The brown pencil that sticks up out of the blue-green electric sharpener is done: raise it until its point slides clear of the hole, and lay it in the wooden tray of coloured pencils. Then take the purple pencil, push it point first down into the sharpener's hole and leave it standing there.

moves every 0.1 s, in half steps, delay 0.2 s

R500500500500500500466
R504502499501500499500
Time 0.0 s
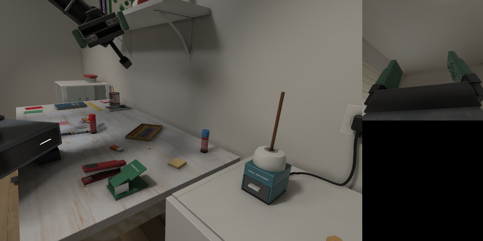C517 R455485367534508406586458527094e377437374

R510504499506502497500
R520510497513502493500
R533516496523504489500
R542520494528504486500
R549522496531506483500
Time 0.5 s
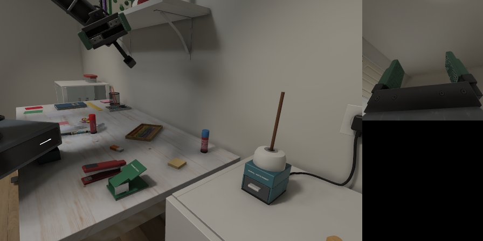C517 R459487367532515407585451521077e380437375

R551524494532506482500
R552526493535506481500
R551526494535506481500
R549524496532506482500
R549524496532506482500
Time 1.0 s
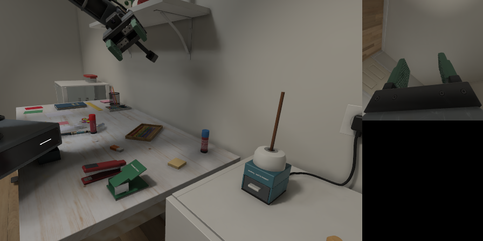C517 R471492365531535412577436502060e385439375

R551522494532508482500
R551522494532510482500
R551522497531510480500
R549522498532508479500
R549522496532508482500
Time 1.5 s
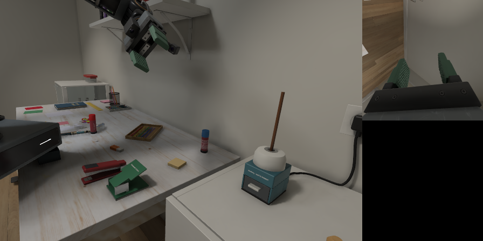C517 R485499364532556424563427473060e394442375

R549520496532510482500
R549522496532510482500
R548520497531510480500
R548520497532510482500
R548520497532510482500
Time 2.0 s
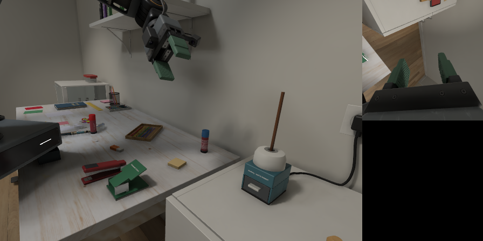C517 R497505363536569438549429449060e400445374

R549520496532512482500
R548520497532512482500
R548518497532510482500
R548518497532510482500
R548518497531512483500
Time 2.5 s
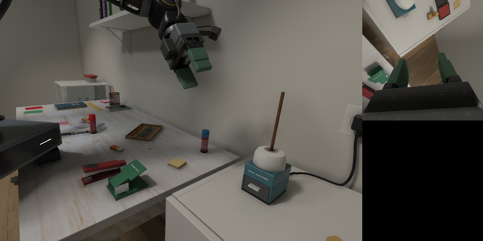C517 R510510363542579455531441426060e407449372

R548518497532512484500
R548518497534510483500
R547518496534510483500
R548516497534510483500
R548516497532510484500
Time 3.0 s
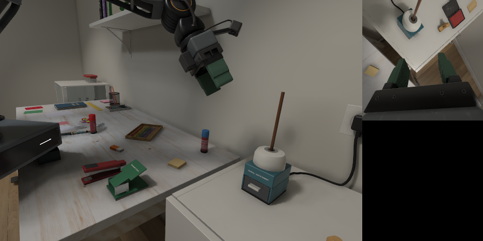C517 R522515362551582475515462409060e414454368

R548516497532510484500
R545516497532510484500
R541514498530510484500
R531510497523508489500
R521508499516506493500
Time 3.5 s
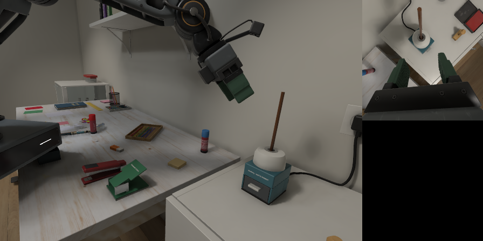C517 R535519362560579493502490401060e421461364

R511504500
R503502500503500497500
hold
hold
R500500500500500500462
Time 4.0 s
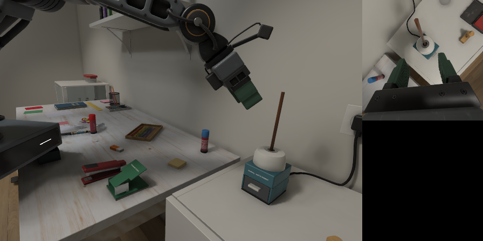C517 R539521362564577499498500400060e424464363

R506500500500500497500
R510502499500500494500
R518508499499500487500
R525510497499500479500
R533514498498500473500
R537512497498500473500
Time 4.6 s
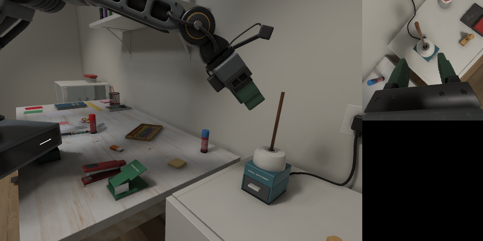C517 R541521361568573499498500400053e424465363

R542510497497500480500
R545508497499500487500
R540506497
R528504497
R514500500
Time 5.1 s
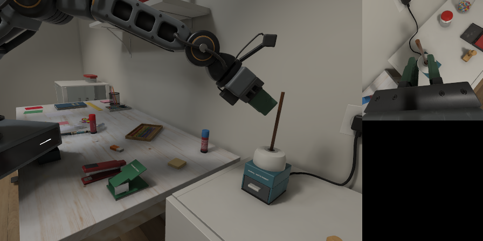C517 R552524361581559498498499400022e430474362

hold
hold
R500500500500500500478
hold
hold
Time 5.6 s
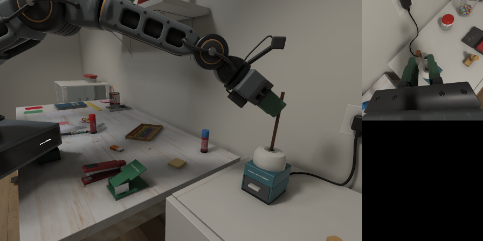C517 R555525361581559498498499400022e432477362

hold
hold
hold
hold
hold
R500486500
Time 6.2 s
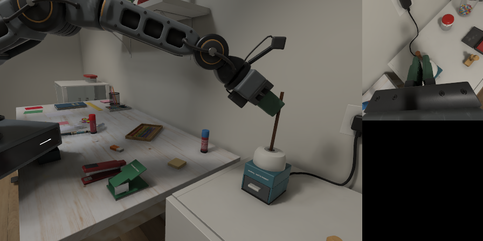C517 R555525361581559498498499400006e432477362

R500470500
R500448500
R500436503
R489434517510502504500
R477442534521506507500
R466468548527510510500
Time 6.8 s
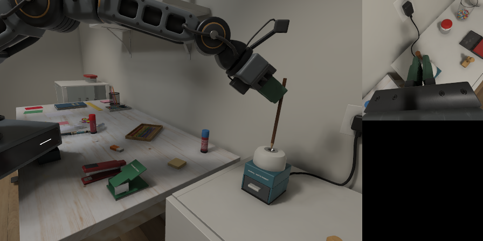C517 R555515361581559498498499400006e431475362

R463496557531512511500
R461512560534512514500
R458512560534512514500
R458512560534512514500
R458514560534512514500
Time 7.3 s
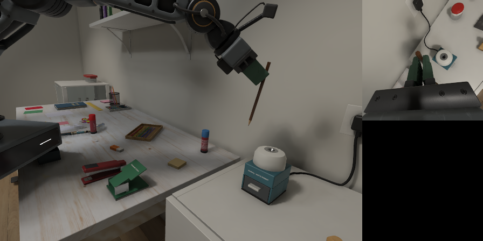C517 R547509373575565506489522403006e425466366

R458516562534514517500
R458516562533514518500
R458516562531514517500
R456518561531514517500
R455520562530514518500
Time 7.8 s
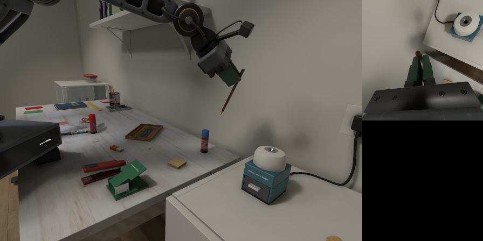C517 R534513390566572519470549418006e418459371

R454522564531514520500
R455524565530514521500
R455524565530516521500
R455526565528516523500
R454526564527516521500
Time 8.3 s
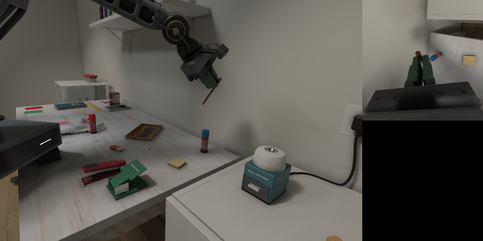C517 R523518405558576530453561436006e415456374

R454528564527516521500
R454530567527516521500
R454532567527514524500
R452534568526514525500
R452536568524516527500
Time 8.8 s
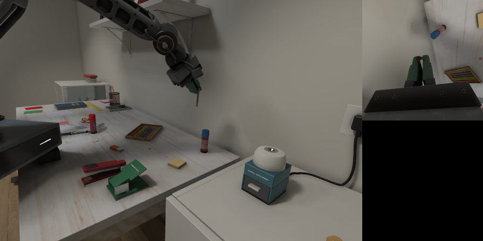C517 R511525422548578541432562461006e412454379

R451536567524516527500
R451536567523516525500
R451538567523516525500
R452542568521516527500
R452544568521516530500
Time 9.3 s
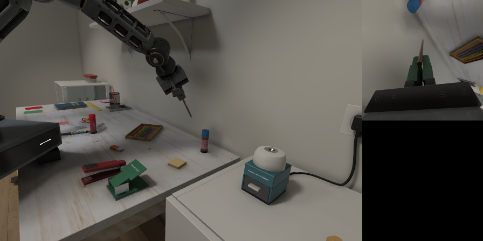C517 R498534440536578552415550484006e411455385

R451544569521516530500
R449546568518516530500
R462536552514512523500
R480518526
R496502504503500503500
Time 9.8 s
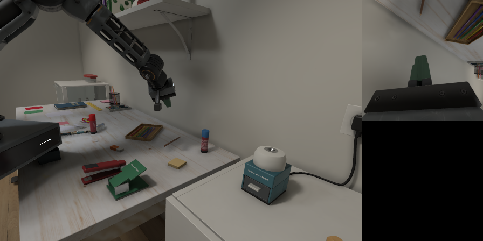C517 R485546458525575561404527505000e413460392

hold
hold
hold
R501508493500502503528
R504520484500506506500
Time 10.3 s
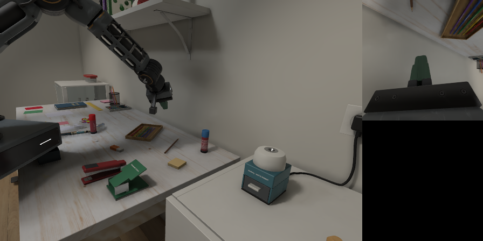C517 R483548461522575563403522508000e413461394

R507540470499510510500
R510556456497514514500
R514570443496518518500
R515578436496520518500
R514576441496518518500
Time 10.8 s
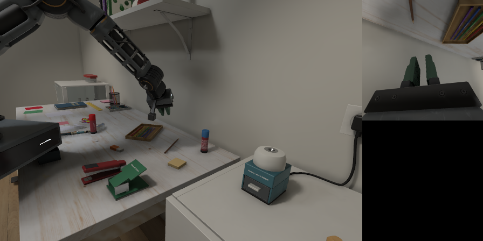C517 R484555456521577561402515515020e416464393

R511566449497516517500
R510546465497512511500
R506528477499508507500
R501512490
hold
